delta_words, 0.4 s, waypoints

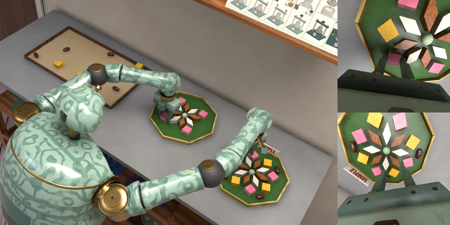R 407 1285 954, 0 100 0, -88 0 -48, 40. L 89 1349 1190, -1 100 1, 79 1 -61, 35. Base. Camera 1377, 6 74 67, 100 -8 0

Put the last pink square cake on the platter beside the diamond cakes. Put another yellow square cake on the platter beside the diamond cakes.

L left 1 up 44 near 1 cw 1
